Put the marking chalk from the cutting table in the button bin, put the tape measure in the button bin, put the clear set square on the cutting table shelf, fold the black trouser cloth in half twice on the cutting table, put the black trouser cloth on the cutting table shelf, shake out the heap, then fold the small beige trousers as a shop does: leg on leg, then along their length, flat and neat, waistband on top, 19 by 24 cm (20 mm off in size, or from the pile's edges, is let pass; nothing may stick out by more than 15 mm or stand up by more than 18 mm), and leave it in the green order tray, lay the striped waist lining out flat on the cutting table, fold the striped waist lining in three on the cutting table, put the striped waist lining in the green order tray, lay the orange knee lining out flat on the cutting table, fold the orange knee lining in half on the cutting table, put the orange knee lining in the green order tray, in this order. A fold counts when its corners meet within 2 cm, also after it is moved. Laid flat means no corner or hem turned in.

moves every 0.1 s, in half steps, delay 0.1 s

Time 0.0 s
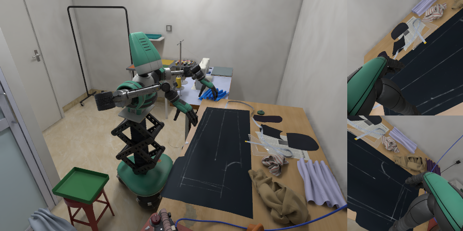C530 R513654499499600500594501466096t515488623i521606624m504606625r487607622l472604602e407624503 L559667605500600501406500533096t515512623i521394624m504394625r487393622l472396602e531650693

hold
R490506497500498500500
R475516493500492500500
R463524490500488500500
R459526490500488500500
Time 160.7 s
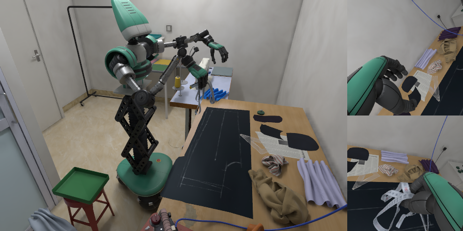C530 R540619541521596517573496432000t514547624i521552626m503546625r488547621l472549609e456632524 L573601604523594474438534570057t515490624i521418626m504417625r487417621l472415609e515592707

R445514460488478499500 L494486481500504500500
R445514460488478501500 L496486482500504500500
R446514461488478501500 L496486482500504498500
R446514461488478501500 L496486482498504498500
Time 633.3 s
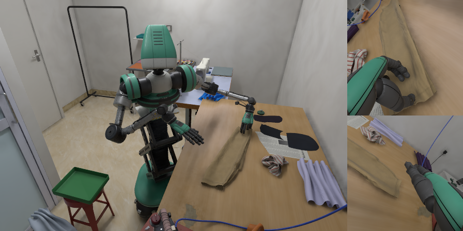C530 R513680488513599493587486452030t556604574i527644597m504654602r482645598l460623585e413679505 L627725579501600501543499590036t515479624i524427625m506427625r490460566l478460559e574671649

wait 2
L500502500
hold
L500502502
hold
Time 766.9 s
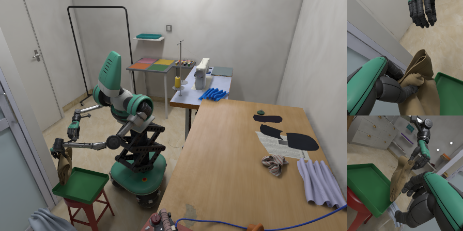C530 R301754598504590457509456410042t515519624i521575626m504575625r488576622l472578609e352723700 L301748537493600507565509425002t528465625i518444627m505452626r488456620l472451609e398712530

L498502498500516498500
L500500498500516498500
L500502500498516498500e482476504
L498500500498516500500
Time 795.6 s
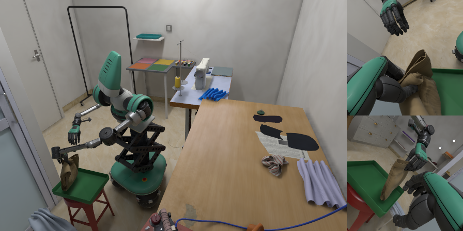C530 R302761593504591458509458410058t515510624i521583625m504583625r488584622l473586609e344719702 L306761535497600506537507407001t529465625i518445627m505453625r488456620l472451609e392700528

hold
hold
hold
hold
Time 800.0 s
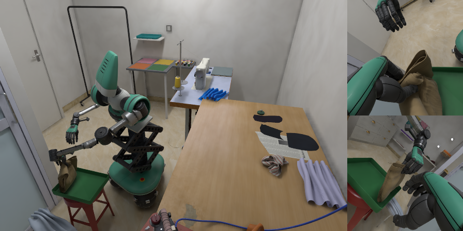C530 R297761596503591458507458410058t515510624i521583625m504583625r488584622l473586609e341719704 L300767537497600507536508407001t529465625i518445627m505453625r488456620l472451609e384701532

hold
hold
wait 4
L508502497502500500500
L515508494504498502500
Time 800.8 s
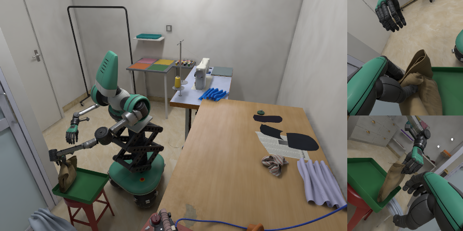C530 R297761596503591458507458410058t515510624i521583625m504583625r488584622l473586609e341719704 L300767537497600508536508407001t529465625i518445627m505453625r488456620l472451609e384701532

L525512491506494503500
L533514488508492503500
L537518490508490503500
L535520490508490503500
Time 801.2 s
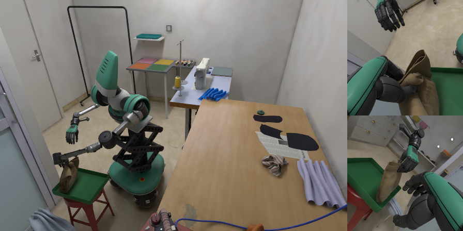C530 R297761596503591458507458410058t515510624i521583625m504583625r488584622l473586609e341719704 L305769536495599512539513409001t529465625i518445627m505453625r488456620l472451609e391705526

L535522490508490503500
L533522490509490505500
L533524490509490505500e544518481
L533524488508490503500
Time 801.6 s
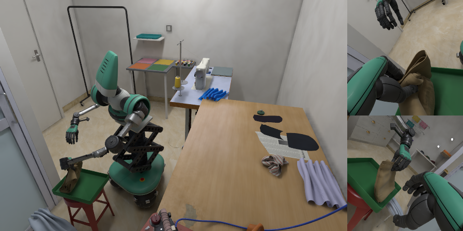C530 R297761596503591458507458410058t515510624i521583625m504583625r488584622l473586609e341719704 L313775534490598518546520413001t529465625i518444627m505453625r488456620l472451609e402710520

L531526489508490503500
L531526491509490505500
L529528491509490505500
L529528491509490505500
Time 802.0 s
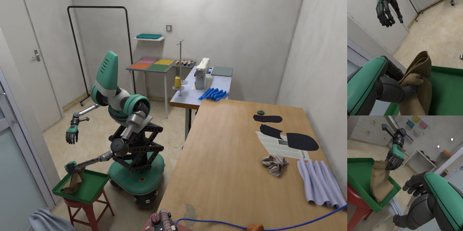C530 R297761596503591458507458410058t515510624i521583625m504583625r488584622l473586609e341719704 L319780531486596523551527418001t529465625i518444627m505453625r488456620l472451609e411714518

L529528493509490505500
L529530493509490507500
L527530491509490507500
L529530491509490507500
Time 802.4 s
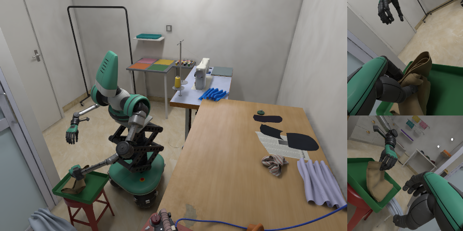C530 R297761596503591458507458410058t515510624i521583625m504583625r488584622l473586609e341719704 L325787530480594527556534424001t529465625i518444627m505452625r488456620l472451609e418719518

L527530491509490507500
L527532493509492507500
L525532493509492507500
L527534493509492507500e515516510
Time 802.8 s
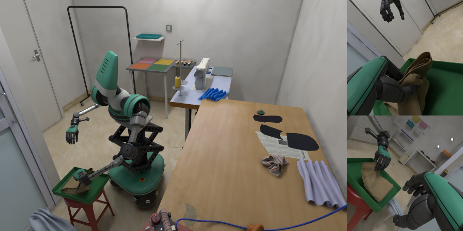C530 R297761596503591458507458410058t515510624i521583625m504583625r488584622l473586609e341719704 L331793528473591532558542431002t529465625i518444627m505452625r488456620l472451609e424724521

L525534493509492509500
L523534494509490509500
L518528496507492505500
L514520499504496504500
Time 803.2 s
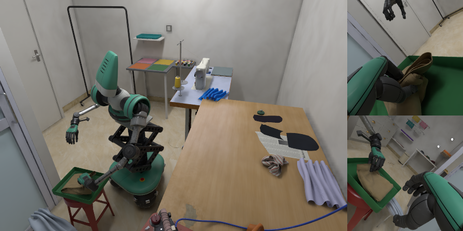C530 R297761596503591458507458410058t515510624i521583625m504583625r488584622l473586609e341719704 L335801527466587536560550438002t529465625i518444627m505452625r488456620l472451609e427728524

L506508499502498504500
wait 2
L500500500
hold
L504500498
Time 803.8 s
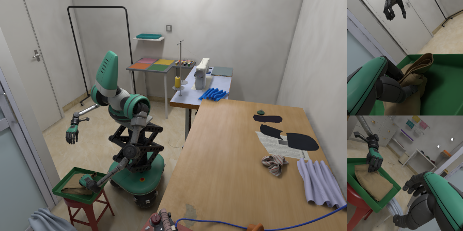C530 R297761596503591458507458410058t515510624i521583625m504583625r488584622l473586609e341719704 L337802527464586537560552439002t529465625i518444627m505452626r488456620l472451609e427730525

L508502495
L510502495502502502500
L508502495
L508502495
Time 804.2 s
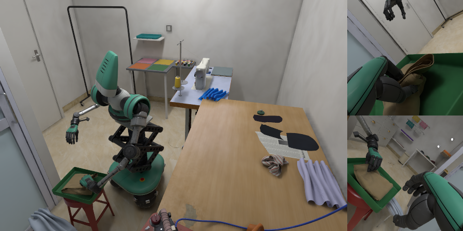C530 R297761596503591458507458410058t515510624i521583625m504583625r488584622l473586609e341719704 L338803526464585537560552439002t529465625i518444627m505452626r488456620l472451609e427730525

L508502495
L508502495
hold
hold
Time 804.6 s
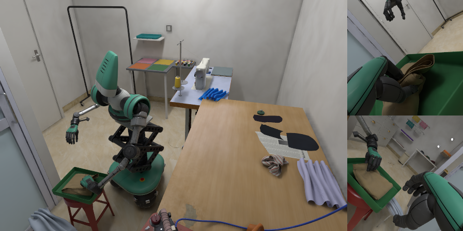C530 R297761596503591458507458410058t515510624i521583625m504583625r488584622l473586609e341719704 L339803525464585538559553439002t529465625i518444627m505452626r488456620l472451609e427730525

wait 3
R505506487502500500500
R507512475504500500500
R512520459506500501500
R515524448508502501500
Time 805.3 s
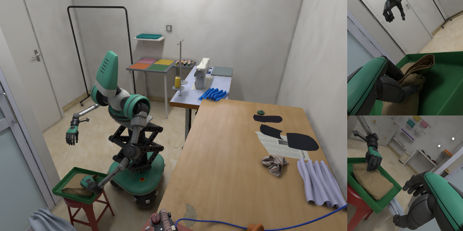C530 R298763593503591460507459409058t515510624i521583625m504583625r488584622l473586609e338719703 L339803525464585538559553439002t529465625i518444627m505452626r488456620l472451609e427730525

R518528442510502501500
R518528442510502501500
R518528442508500501500
R518528444508500501500
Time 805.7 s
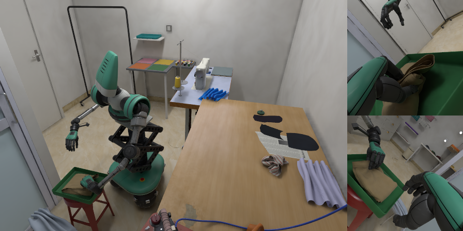C530 R301768583503594465507465406058t515510624i521583625m504583625r488584622l473586609e328722697 L339803525464585538559553439002t529465625i518444627m505452626r488456620l472451609e427730525

R518528442510502501500
R518528442510502501500e500548440
R518528444508502501500e506548439
R518530446508502501500e508542439
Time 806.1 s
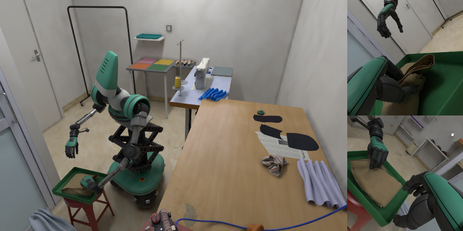C530 R305775570502596474506474404058t515510624i521583625m504583625r488584622l473586609e325731685 L339803525464585538559552439002t529465625i518444627m505452626r488456620l472451609e427730526

R516534446510502501500 L500500500
R516534446510502501500
R518536446510502499500
R516534446510502501500
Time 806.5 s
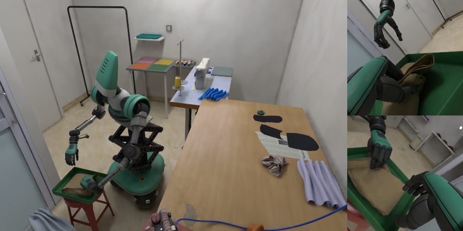C530 R308783558501598481505481402058t515510624i521583625m504583625r488584622l473586609e326740672 L339803525464585538559553439002t529465625i518444627m505452626r488456620l472451609e427730526

R516534446510502501500
R517536448510502501500
R519536448510502501500
R517536448510502501500
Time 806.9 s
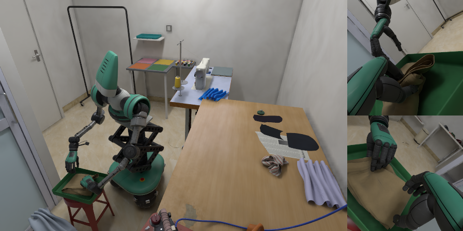C530 R312791547501599489504489401058t515510624i521583625m504583625r488584622l473586609e328744658 L339803525464585538559553439002t529465625i518444627m505452626r488456620l472451609e427730526

R513542456508502501500
R511548467506502501500
R506544481
R503532490502500500500
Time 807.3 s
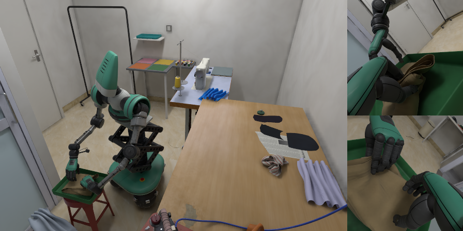C530 R314800538500600496503496400058t515510624i521583625m504583625r488584622l473586609e330746646 L339803525464585538559553439002t529465625i518444627m505452626r488456620l472451609e427730526

R502518496
hold
R500500500
hold
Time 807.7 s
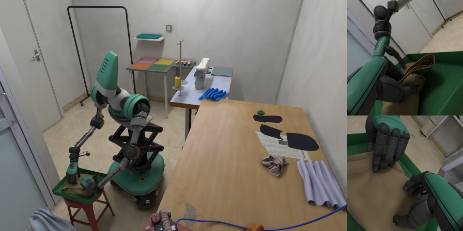C530 R315805536500600497503497400058t515510624i521583625m504583625r488584622l473586609e330746643 L339803525464585538559553439002t529465625i518444627m505452626r488456620l472451609e427730526

hold
R500504500
R500510500
hold
hold
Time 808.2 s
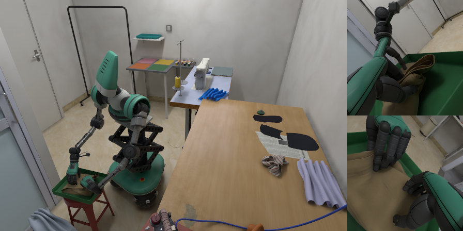C530 R315806536500600497503497400058t515510624i521583625m504583625r488584622l473586609e330747643 L339803525464585538559553439002t529465625i518444627m505452626r488456620l472451609e427730526

hold
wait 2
R500506502
R500510502
R500508500
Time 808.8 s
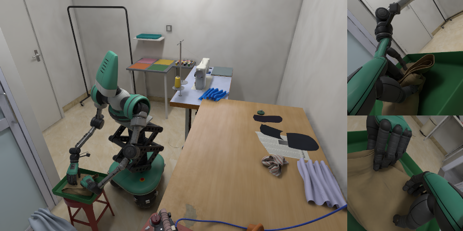C530 R315807536500600497503497400058t515510624i521583625m504583625r488584622l473586609e331747643 L339803525464585538559553439002t529465625i518444627m505452626r488456620l472451609e427730526

hold
hold
hold
R500506500
R500510500
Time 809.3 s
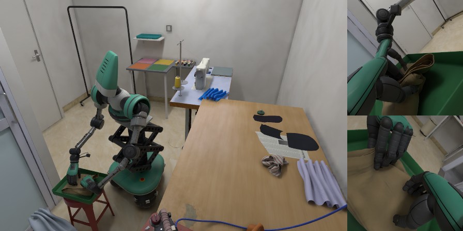C530 R315808536500600497503497400058t515510624i521583625m504583625r488584622l473586609e331747643 L339803525464585538559553439002t529465625i518444627m505452626r488456620l472451609e427730526

R500508500
hold
Ri501500500
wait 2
L502500500500502500500t490473489i501520493m500505497r500497501l499497500
Ri500501500 Lt488490496i502506497m499490501r499488502l498488501
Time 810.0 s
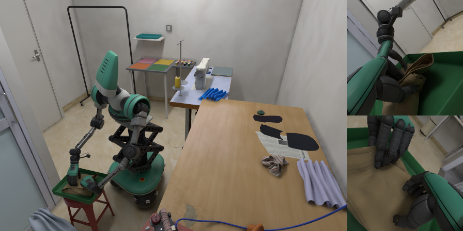C530 R315809536500600497503497400057t515510624i521582625m504583625r488584622l473586609e331747642 L339803525464585538559553439002t529465625i518444627m505452626r488456620l472451609e427730526

L502500498t487509499i502487500m499482500r499479502l499477501
Rt499501500 L504500498t487514499i502485499m499479499r499476502l501476500
Lt489516499i502483498m499482498r501485500l502484499
L502502498t494513499i501489497m500490499r501491499
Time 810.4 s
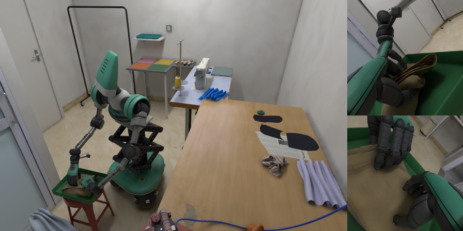C530 R315809536500600497503497400057t515511624i521583625m504583625r488584622l473586609e331747642 L340804525464585538559553438021t518471624i520434627m504436626r487437622l471431611e426730526

Lt495509499i500497498m500496500r500495499
L500500500t497505500i500502500m500500501r500497500
hold
L502500500t500500501
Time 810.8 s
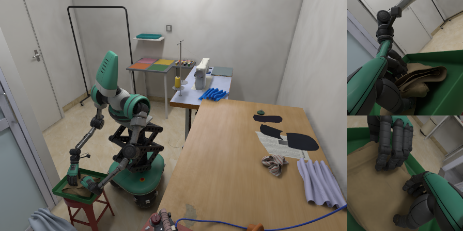C530 R315809536500600497503497400057t515511624i521583625m504583625r488584622l473586609e331747642 L340804525464585538559553438044t512484623i521425625m504426625r487427622l472424609e426730526

Lt501498500
Lt501497500
Lt501496500
Rt501500500 Lt501496501
Lt502496501
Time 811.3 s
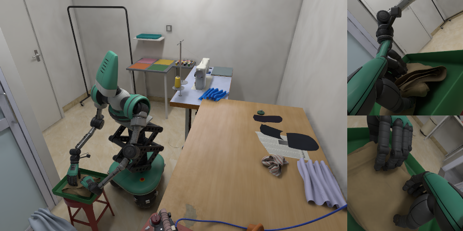C530 R315809536500600497503497400057t515511624i521583625m504583625r488584622l473586609e331747642 L340804524464585538559553438040t513482624i521427625m504427625r488427622l472424609e426730526

hold
hold
hold
L504498498
Rt499500500 L510496495t501499499
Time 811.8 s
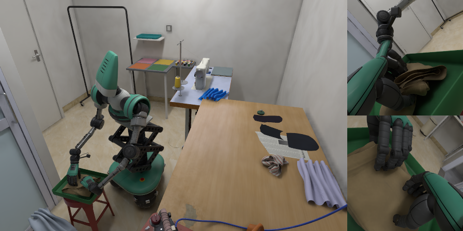C530 R315809536500600497503497400057t515511624i521583625m504583625r488584622l473586609e331747642 L340804524464585538559553438037t515479625i521427625m504427625r488427622l472424609e426730526

L517494492
L521492492498500498500
L523492490t500501500
L523488492498500496500t499501500
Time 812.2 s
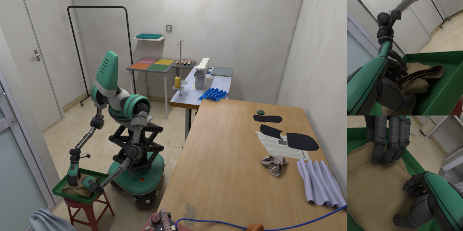C530 R315809536500600497503497400057t515511624i521583625m504583625r488584622l473586609e331747642 L344803523465586537559551438036t516478624i521427625m504427625r488427622l472424609e430729524

L521486492498500496500
L519482494496500496500
L517482494496500496500e532482483
L515480494496500496500
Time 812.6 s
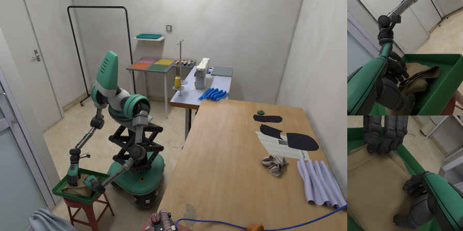C530 R315809536500600497503497400057t515511624i521583625m504583625r488584622l473586609e331747642 L348800521466587535560549437037t515479624i521427625m504427625r488427622l472424609e437728522

L512476495495500494500
L508472499495500494500
Rt501500500 L504470500495500494500
L504472500495500494500
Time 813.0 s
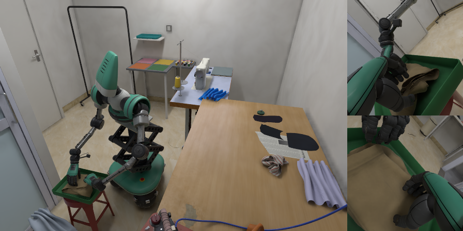C530 R315809536500600497503497400057t515511624i521583625m504583625r488584622l473586609e331747642 L351795520470590532562544435037t515479624i521427625m504427625r488427622l472424609e443724518

L504472500495500494500
Ri499500500 L506474501496500496500
L504478500496500496500
L502484500
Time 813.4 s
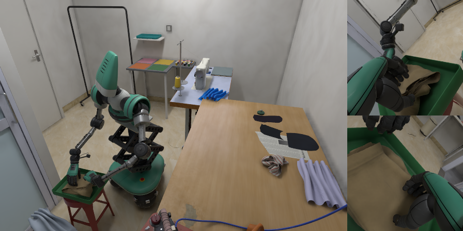C530 R315809536500600497503497400057t515511624i521583625m504583625r488584622l473586609e331747642 L352789520473592528564539433037t515479624i521427625m504427625r488427622l472424609e447720516

L500490500
Rt499500500
Ri501500500
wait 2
L502500500498500498500
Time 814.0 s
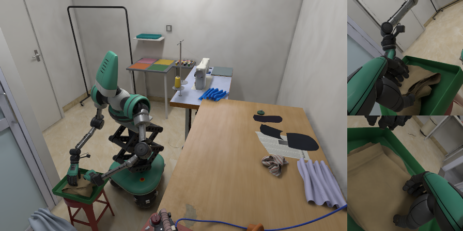C530 R315809536500600497503497400057t515511624i521583625m504583625r488584622l473586609e331747642 L352788520474593527564538433037t515479624i521427625m504427625r488427622l472424609e448719515

L508500499498496496500
Ri500501500 L516498496495490494500
L526498495493482491500
Rt500500499 L532498495493478487500
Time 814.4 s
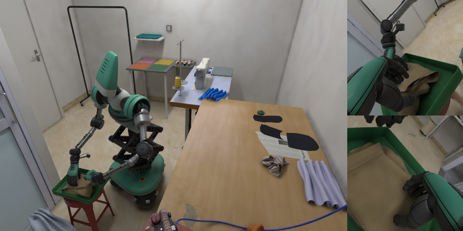C530 R315809536500600497503497400057t515511624i521583625m504583625r488584622l473586609e331747642 L354787519476594524568534436037t515479624i521427625m504427625r488427622l472424609e450718515

L534498494490476485500
L533498492491476487500e542462494
L535496492491476487500
Rt500500501 L535496492490476485500
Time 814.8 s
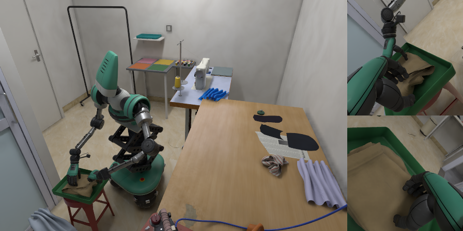C530 R315809536500600497503497400058t515511623i521583625m504583625r488584622l473586609e331747642 L362788517482598513582522447037t515479624i521427625m504427625r488427622l472424609e460711514

L534498494492476485500
Rt501500501 L531498493493478487500
Rm500500501 L527498493493482489500
L520498496493486493500
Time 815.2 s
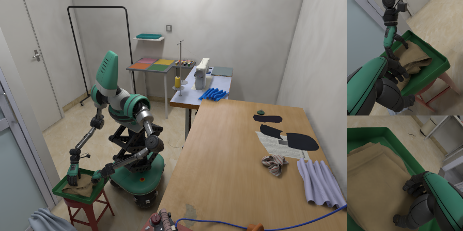C530 R315809536500600497503497400058t515510624i521583625m504583625r488584622l473586609e331746642 L369787515491599505591510461037t515479624i521427625m504427625r488427622l472424609e467704513

L510498499498492496500
Ri501500500
hold
Rm500500499
hold
